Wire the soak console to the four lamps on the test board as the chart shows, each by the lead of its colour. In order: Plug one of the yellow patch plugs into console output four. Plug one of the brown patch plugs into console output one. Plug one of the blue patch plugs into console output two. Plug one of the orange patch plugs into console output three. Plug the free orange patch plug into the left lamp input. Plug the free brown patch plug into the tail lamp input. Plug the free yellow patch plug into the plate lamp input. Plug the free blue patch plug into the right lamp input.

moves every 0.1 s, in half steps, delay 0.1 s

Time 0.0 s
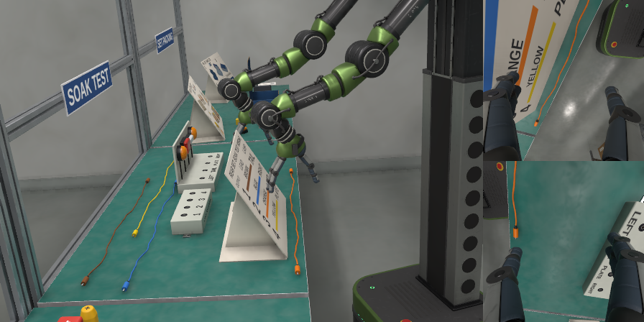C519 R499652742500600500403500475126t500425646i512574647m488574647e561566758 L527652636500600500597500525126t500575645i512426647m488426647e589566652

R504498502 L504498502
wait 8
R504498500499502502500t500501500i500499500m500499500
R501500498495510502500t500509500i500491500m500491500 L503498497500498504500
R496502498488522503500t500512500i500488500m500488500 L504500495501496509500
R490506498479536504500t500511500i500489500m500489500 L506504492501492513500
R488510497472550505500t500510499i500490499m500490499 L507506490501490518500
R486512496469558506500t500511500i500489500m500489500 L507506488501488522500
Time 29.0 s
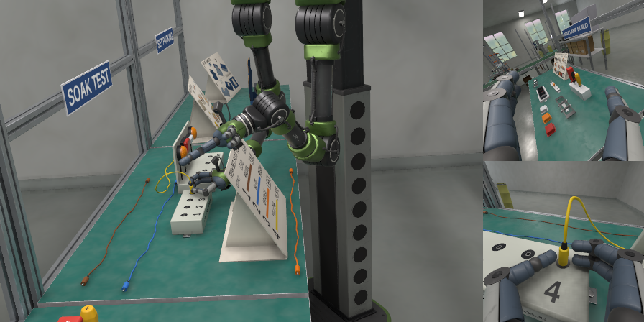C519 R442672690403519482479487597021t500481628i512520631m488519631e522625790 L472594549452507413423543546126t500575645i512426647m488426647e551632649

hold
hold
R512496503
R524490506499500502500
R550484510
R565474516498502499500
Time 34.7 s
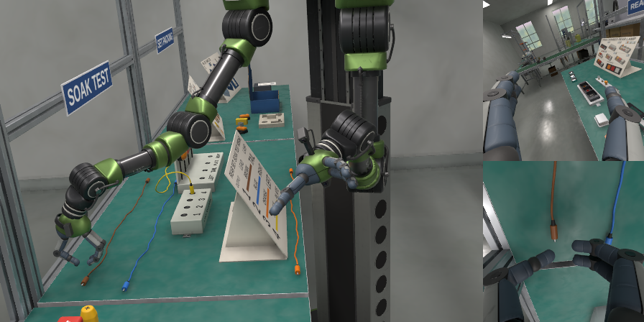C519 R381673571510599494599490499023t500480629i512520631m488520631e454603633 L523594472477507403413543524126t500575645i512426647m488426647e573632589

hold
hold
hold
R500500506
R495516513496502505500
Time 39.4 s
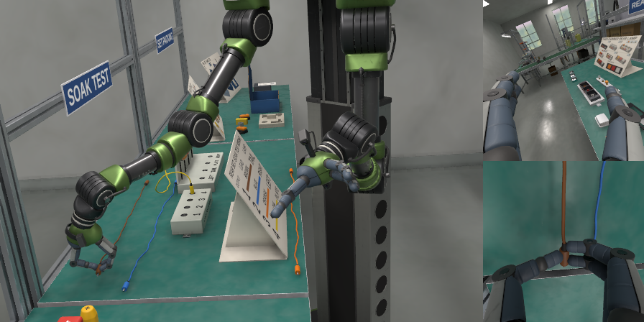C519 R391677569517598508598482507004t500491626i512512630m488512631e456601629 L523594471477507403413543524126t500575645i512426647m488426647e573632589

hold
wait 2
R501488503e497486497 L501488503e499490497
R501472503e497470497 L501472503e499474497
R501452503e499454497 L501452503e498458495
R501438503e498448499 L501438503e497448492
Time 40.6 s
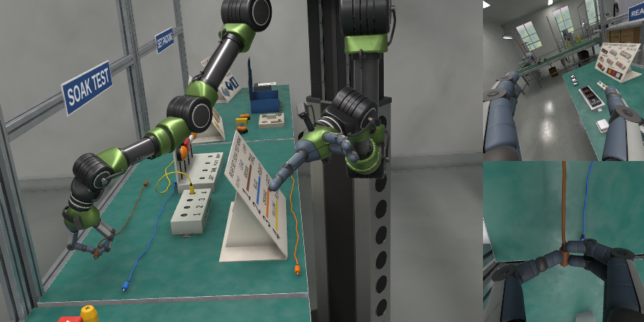C519 R391664569517598508598482507004t500491626i512512630m488512631e456589629 L523580471477507403413543524126t500575645i512426647m488426647e573620587

R501476503
hold
hold
hold
B499499498
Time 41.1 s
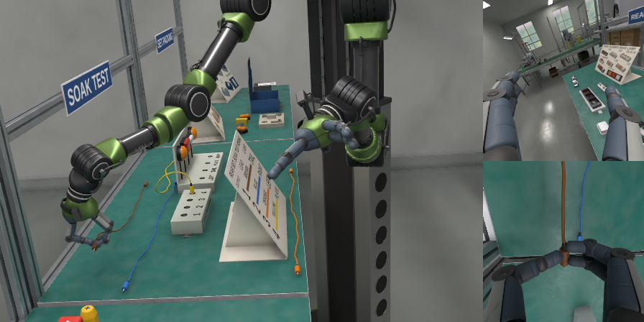C519 R391659569517598508598482507004t500491626i512512630m488512631e456582629 L523576471477507403413543524126t500575645i512426647m488426647e573613589

B493491489
B484480475
B474468460
B467460450
B464456445
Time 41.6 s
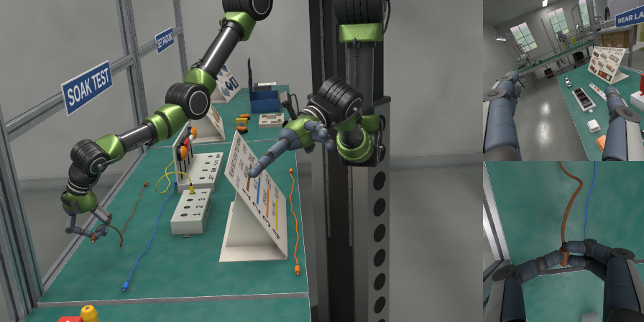C519 R386659588517598508598483500004t500491626i512512630m488512631e455583645 L511577481470508405415543530126t500575645i512426647m488426647e569613597

B464457446
B469463452
B477473464
B487485479
hold
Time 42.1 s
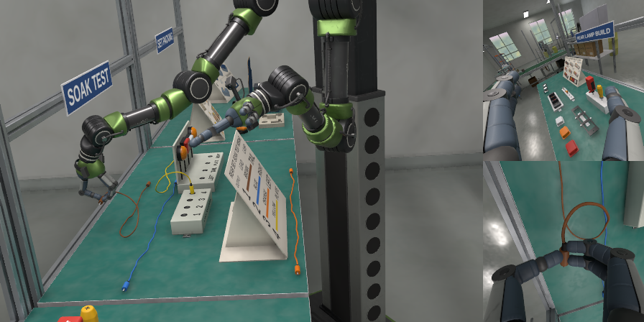C519 R378658652519598502597482482004t500491626i512512630m488512631e455582692 L481574524453507412422543545126t500575645i512426647m488426647e558613623

hold
hold
hold
hold
hold
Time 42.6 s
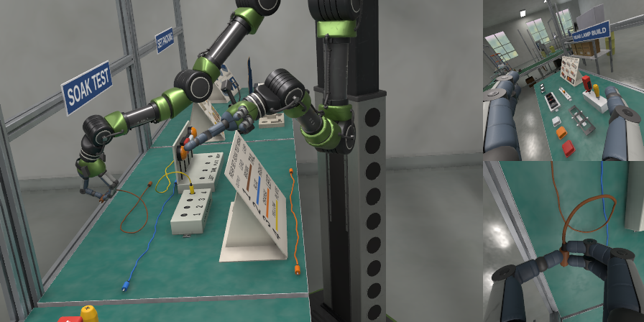C519 R377659650519598504597482481004t500491626i512512630m488512631e456582692 L480576521453508412422543546126t500575645i512426647m488426647e559613623

hold
hold
hold
hold
hold
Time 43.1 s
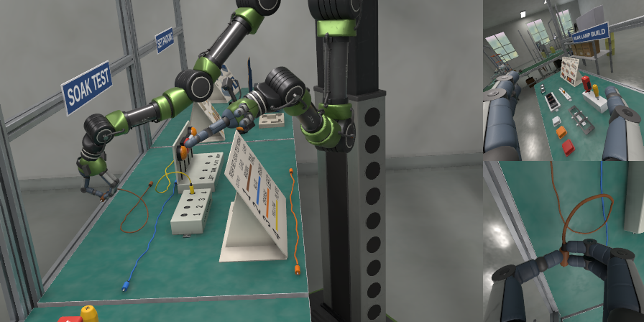C519 R378659652519598503597482481004t500491626i512512630m488512631e456582693 L480576523453507412422543546126t500575645i512426647m488426647e559613624

hold
hold
hold
hold
R497508497501492509500
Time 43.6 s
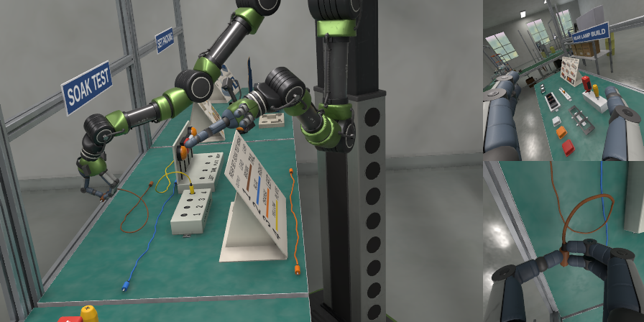C519 R378659652519598503597482481004t500491626i512512630m488512631e456582693 L480575523453507412422543546126t500575645i512426647m488426647e559613624

R491520490499484517500
R488536482498472532500
R483546478497464542500
R484550476495458548500t500512493i500488493m500487493
R483548478494456550500t500514491i500486491m500485491
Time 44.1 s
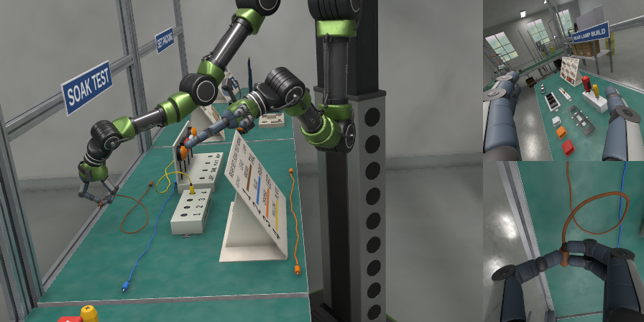C519 R375665649500600504600500497004t500491626i512512630m488512631e463589694 L480575523453507412422543546126t500575645i512426647m488426647e559613624

R484542480492454549500t500516489i500484490m500484490
R487536486491452548500
R488526493490450545500
R489518500488450545500
R495506507488450545500
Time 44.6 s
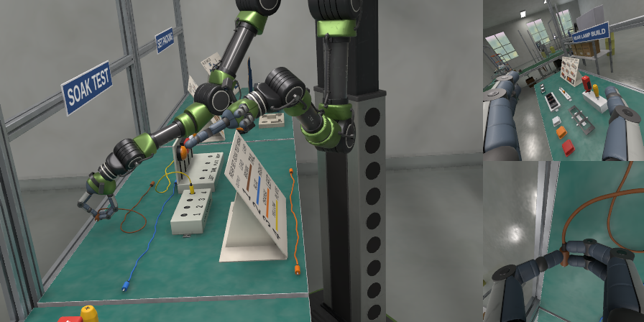C519 R370673644467594492589534530004t500491626i512512631m488512631e473599702 L480575523453507412422543546126t500575645i512426647m488426647e559613624

R500496511485450546500
R509484515487450547500
R519474517491450548500
R533466514497450549500
R545460510501452548500
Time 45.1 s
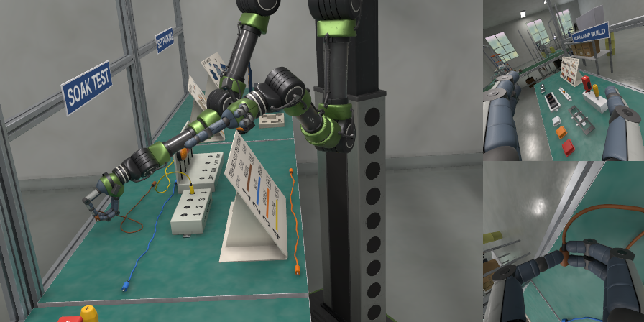C519 R370671646445578469558562553004t500491626i512512631m488512631e482606713 L480575523453507412422543546126t500575645i512426647m488426647e559613623

R557456504508452547500
R565456501515452547500
R571456497522454546500
R575460497524454545500
R580464495526456546500
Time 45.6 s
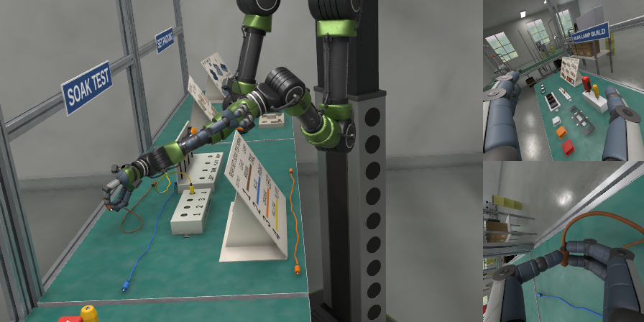C519 R383662646435560454513568572004t500491626i512512631m488512631e496611721 L480575523453507412422543546126t500575645i512426647m488426647e559613623

R585470494528456547500
R591476495529458545500
R593482496529458545500
R597490497528458547500
R599500496527460548500
